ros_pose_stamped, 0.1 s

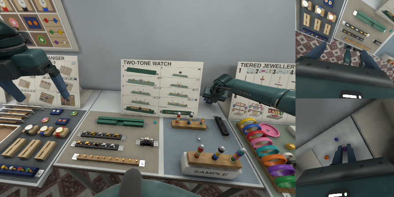R 600 -449 23, 37 -21 -91, -49 -87 1, 15. L 403 259 289, 1 0 -100, 0 -100 0, 110. Base. Camera 114 -10 493, 76 -9 -64, -11 -99 0
right_pose: {position: {x: 0.6000, y: -0.4490, z: 0.0229}, orientation: {x: 0.945, y: -0.244, z: 0.210, w: 0.059}}
right_gripper: {position: 0.0150}
left_pose: {position: {x: 0.4030, y: 0.2591, z: 0.2892}, orientation: {x: -1.000, y: 0.000, z: -0.004, w: 0.002}}
left_gripper: {position: 0.1100}
base: {forward: 0.0000, left: 0.0000, turn_left: 0.000}

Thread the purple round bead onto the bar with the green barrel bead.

right_pose: {position: {x: 0.5995, y: -0.4492, z: 0.0528}, orientation: {x: 0.945, y: -0.245, z: 0.209, w: 0.059}}
right_gripper: {position: 0.0110}
left_pose: {position: {x: 0.4029, y: 0.2592, z: 0.2893}, orientation: {x: -1.000, y: 0.000, z: -0.004, w: 0.002}}
base: {forward: -0.0002, left: 0.0001, turn_left: 0.000}
